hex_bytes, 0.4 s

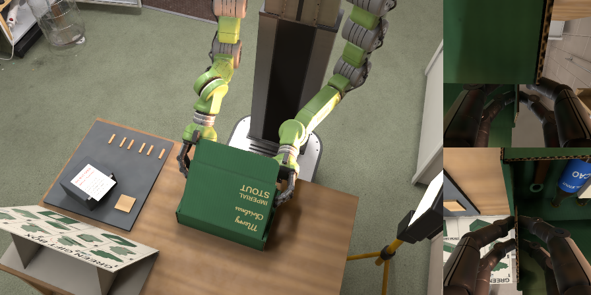R -91 1012 595, -23 72 -66, 94 -1 -34, 0, tips 18 -7 145, 18 6 146, -18 6 145, -18 -7 146. L 141 1030 517, -32 -3 -95, 95 1 -32, 0, tips 19 7 146, 18 -5 145, -18 -7 147, -18 6 146. Base. Camera 1910, 0 83 56, 100 1 0

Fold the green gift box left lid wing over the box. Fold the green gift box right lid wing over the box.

7EF7F67D67FB81A806FFF7FF6C08BE8009E494A8009C093280063E92A8037FC7FD800800800FFF8008008008007F780F800800800800800800800800800
